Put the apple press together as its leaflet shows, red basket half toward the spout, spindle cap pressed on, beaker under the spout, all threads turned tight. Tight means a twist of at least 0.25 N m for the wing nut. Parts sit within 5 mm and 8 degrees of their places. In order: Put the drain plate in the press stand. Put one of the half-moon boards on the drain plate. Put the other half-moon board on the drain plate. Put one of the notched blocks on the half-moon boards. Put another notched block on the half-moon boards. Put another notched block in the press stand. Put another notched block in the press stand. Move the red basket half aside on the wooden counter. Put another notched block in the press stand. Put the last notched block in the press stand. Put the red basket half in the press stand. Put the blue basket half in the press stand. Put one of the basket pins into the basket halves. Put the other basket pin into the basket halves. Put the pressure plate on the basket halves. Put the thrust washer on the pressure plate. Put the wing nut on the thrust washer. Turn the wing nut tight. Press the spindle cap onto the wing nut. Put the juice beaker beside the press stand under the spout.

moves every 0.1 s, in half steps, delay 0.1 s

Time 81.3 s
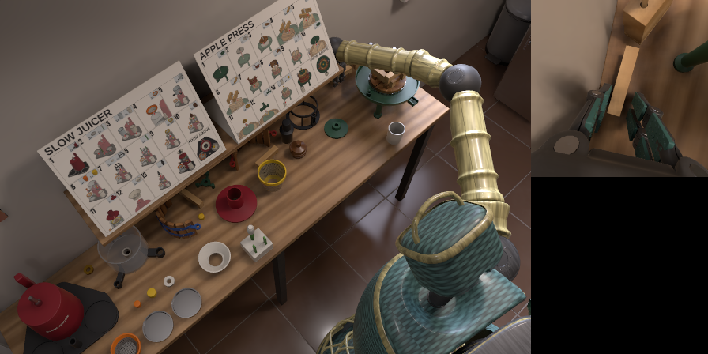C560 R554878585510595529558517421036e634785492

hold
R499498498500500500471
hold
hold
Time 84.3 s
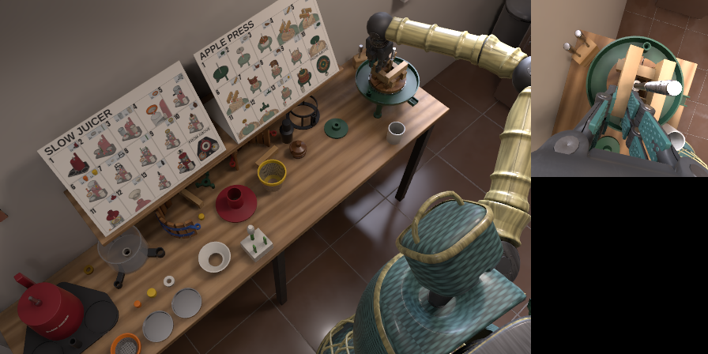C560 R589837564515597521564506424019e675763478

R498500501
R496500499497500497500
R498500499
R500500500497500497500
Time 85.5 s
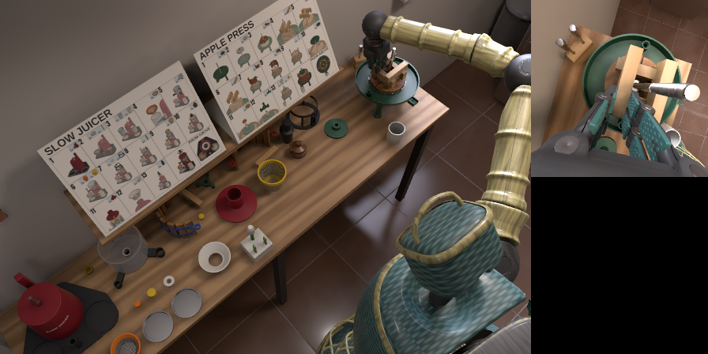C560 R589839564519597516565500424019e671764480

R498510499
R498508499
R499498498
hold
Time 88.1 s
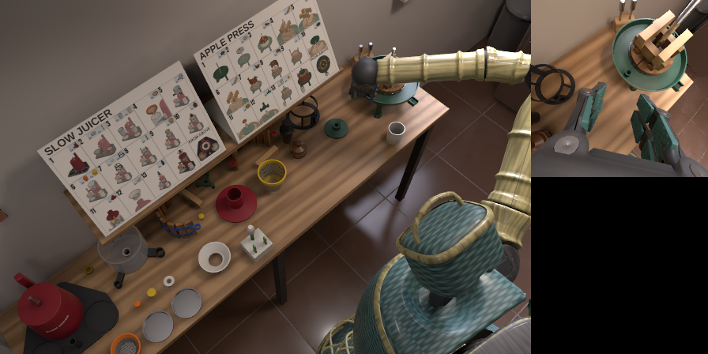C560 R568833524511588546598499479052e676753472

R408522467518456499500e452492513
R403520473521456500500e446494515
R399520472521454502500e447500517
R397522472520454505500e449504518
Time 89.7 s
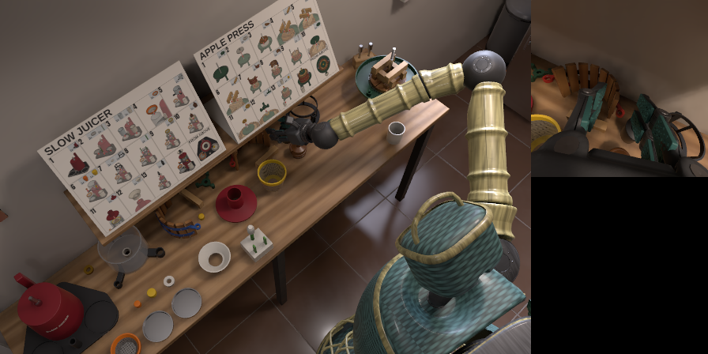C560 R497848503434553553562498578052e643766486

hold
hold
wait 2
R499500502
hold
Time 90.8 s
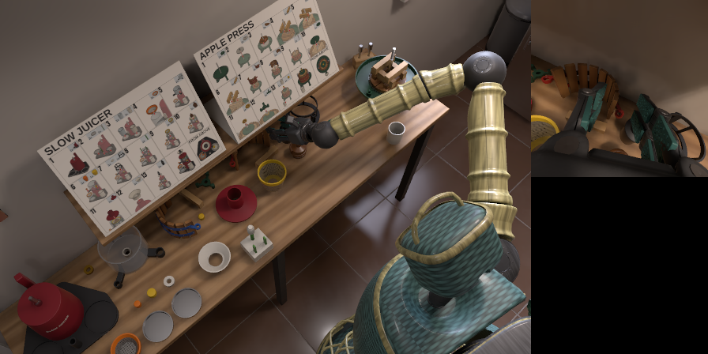C560 R497848504434553553562499578052e645769487

Re523556515
Re520556513
R500500500e518558512
Re520560511
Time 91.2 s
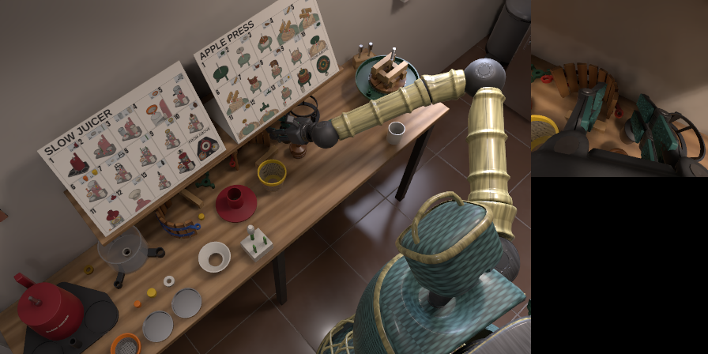C560 R497848504434554553562499578052e649781490

Re517560510
Re517556508
R500500500e514560506
Re512558505
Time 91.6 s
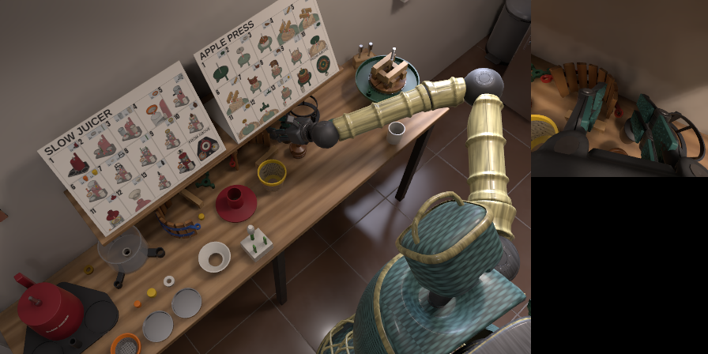C560 R497848504434554553562499578052e652794492

R500500500e509558504
Re507556502
Re509558502
R500500500e504560501
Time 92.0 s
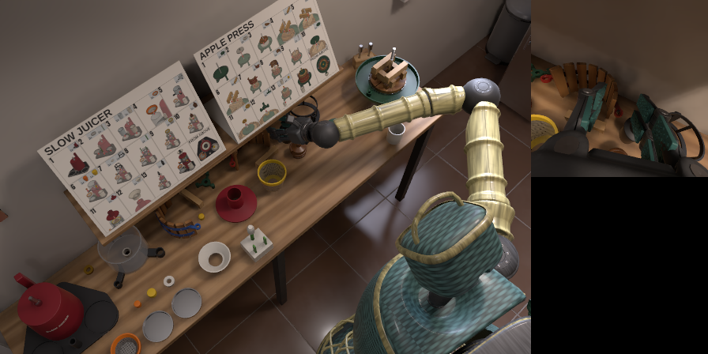C560 R497848504434554553562499578052e654806492

hold
Re501562498
R499498498e499574496
Re503566495
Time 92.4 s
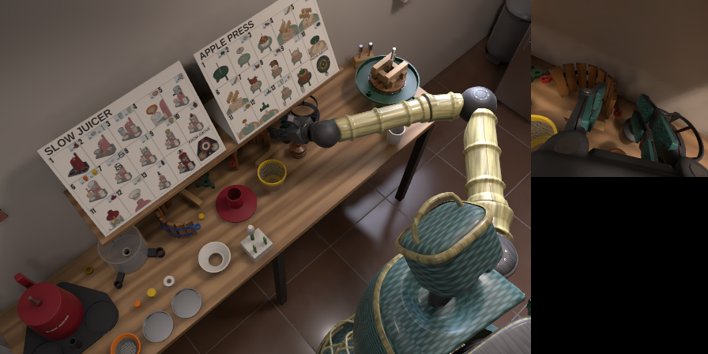C560 R497848503434554553562499578052e655819492

hold
hold
hold
hold
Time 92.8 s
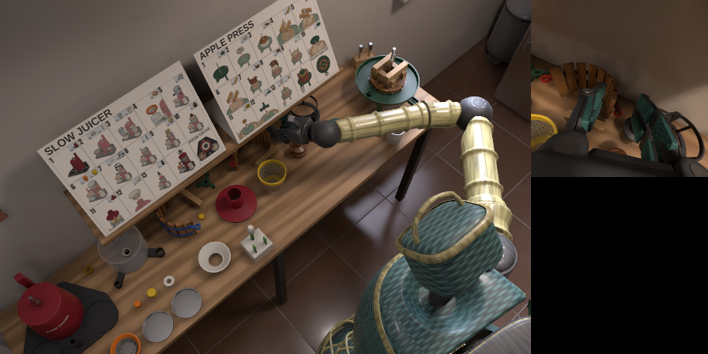C560 R497848504434553553562499578052e655823492

hold
R484514509499502498476
R465526518e464516504
R456534522e459524503
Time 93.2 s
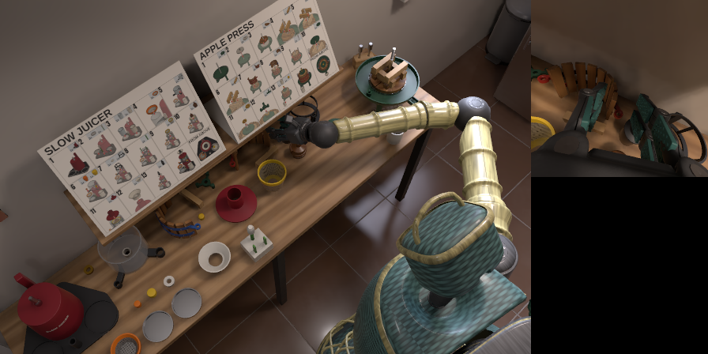C560 R493851505435554553563499578033e651824492

R461532523498500501500e463520502
R468524519e471514502
R477518515
R488510509
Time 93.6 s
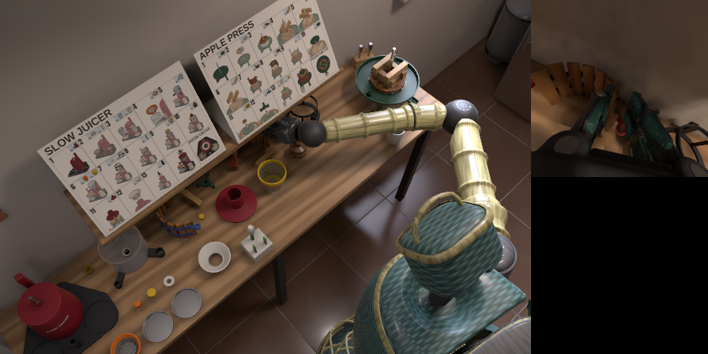C560 R486857510435554553563500578028e644828493

hold
hold
R499500498500502500472
hold
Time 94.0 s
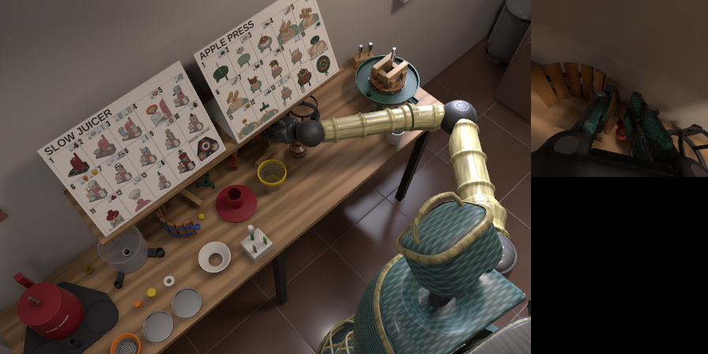C560 R486857510435554553563500578023e644828493

hold
hold
R500498500
hold
hold
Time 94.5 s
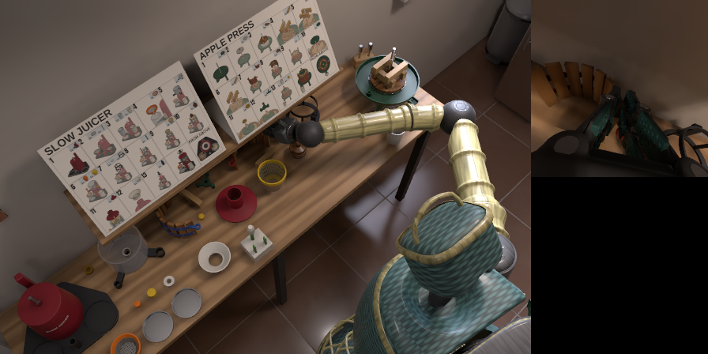C560 R485857510435555553563500577009e644828493

hold
hold
hold
R501498498
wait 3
R500476500500502500500
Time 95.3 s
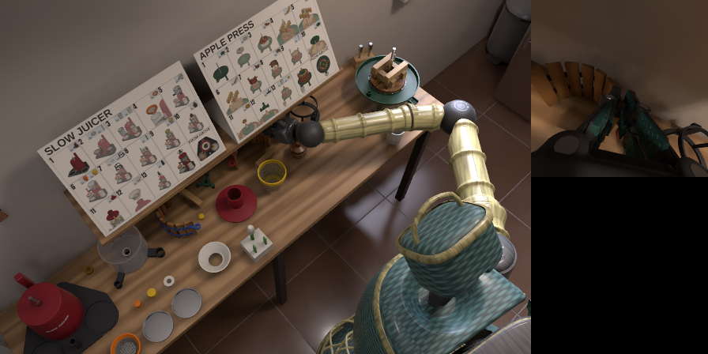C560 R486857510436555554564499577009e644828493

R503452497500504500500
R511436487501512502500e497478503
R520436476501518502500e492482502
R529446461501514502500e502482501
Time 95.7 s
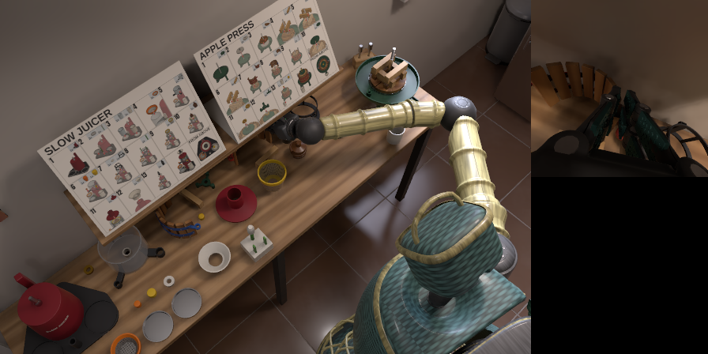C560 R488846508440554559570499572009e642823493

R533456445499508502500e513484501
R536460440e516484500
R538460442e525484499
R548460449501494502500
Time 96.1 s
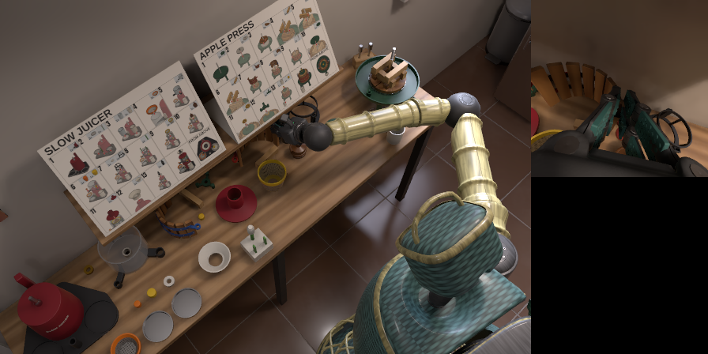C560 R497836494442554560572499570009e646819493

R560460461501484502500
R577468485499472502500
R586478512499460502500e656488463
R590486533501452502500e660492450
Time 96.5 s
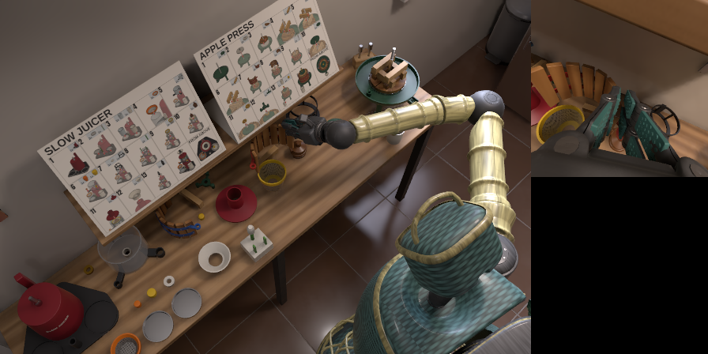C560 R512830492431554548557500582009e669814489

R586494543501450502500e653476444
R571498539499454504500
R558500532499462504500
R552504529501468502500
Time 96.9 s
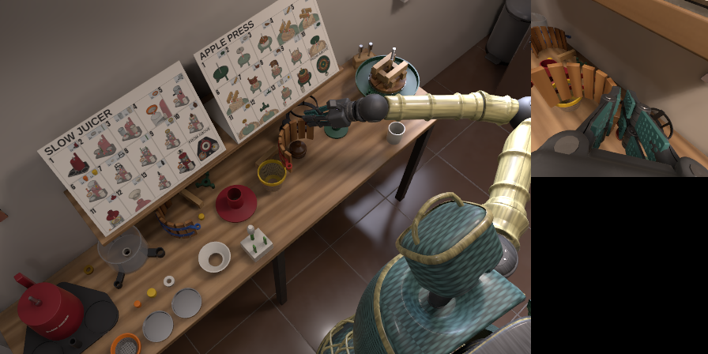C560 R529831501418554519523500597009e695810478

R549510528501470502500
R549514526499470502500
R548520524499468502500
R549524522501466502500
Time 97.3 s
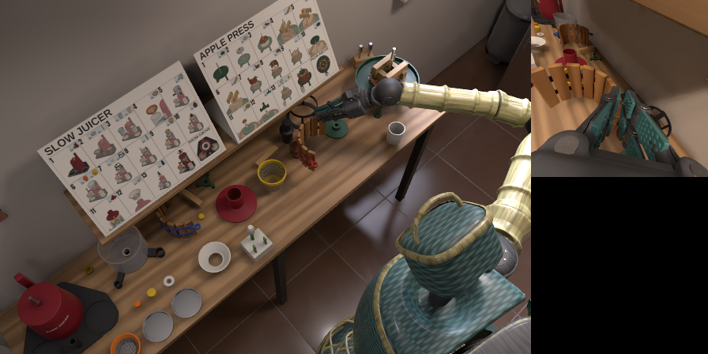C560 R538834506416553501502501600009e704812473

R553536521501464502500e521506486
R557546520499460502500e512514491
R558554515499458502500
R556566509498456501500
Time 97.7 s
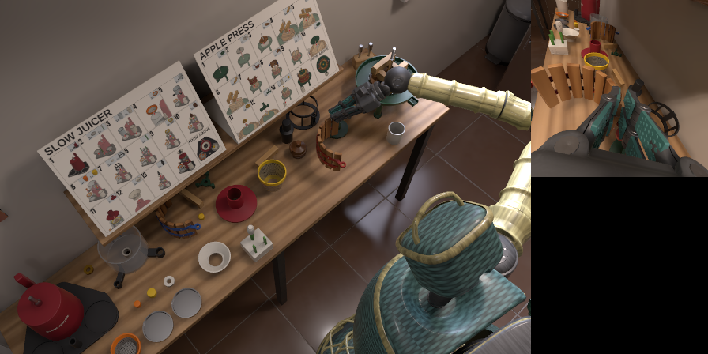C560 R550843509419553476472501596009e707815471

R545558506500464500500
R530542504500474500500
R517522502498486501500
R506510500
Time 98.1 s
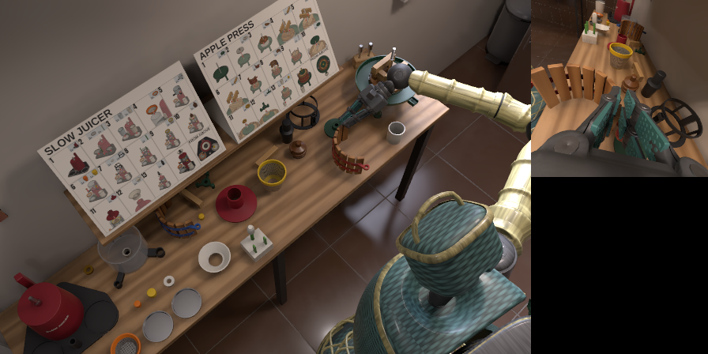C560 R558853510425552459453501588009e705819471

hold
hold
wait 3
R498498499
hold
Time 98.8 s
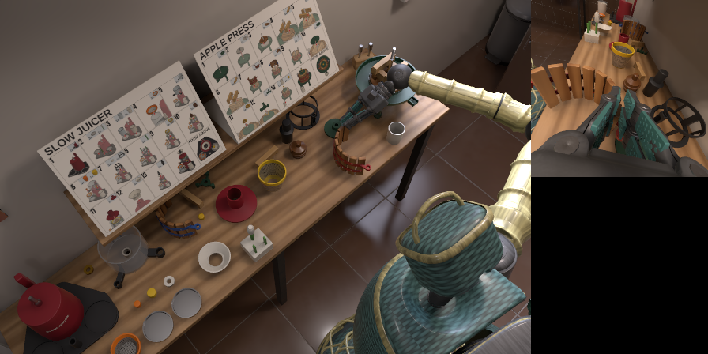C560 R558853511425552459453501588009e705819471

hold
R499504502498500501500
R497512505496500501500
R497514505
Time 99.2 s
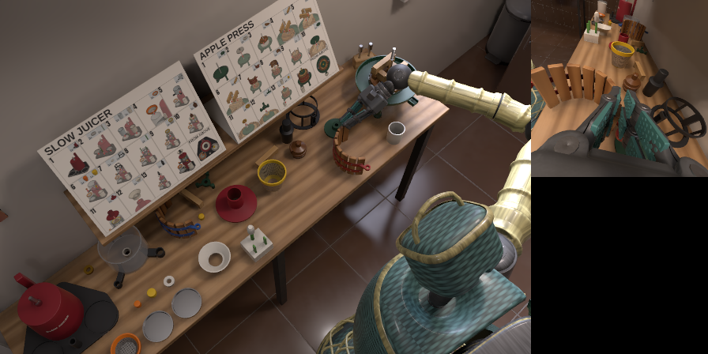C560 R558855511425552459453501588009e704820472

R497512505
R499508502
R498506499498500501500
R499504498
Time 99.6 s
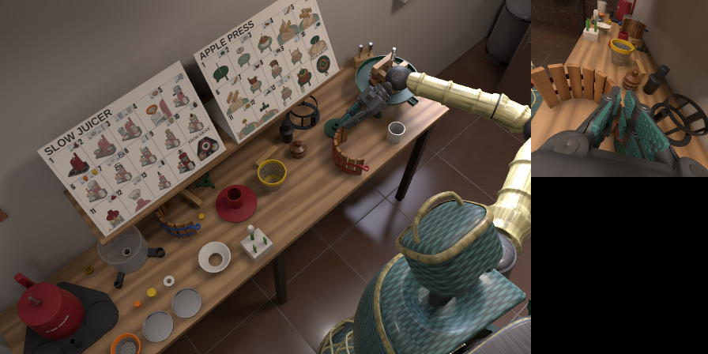C560 R557857512425551459453502588009e704821472

hold
hold
hold
R498500499501500498510
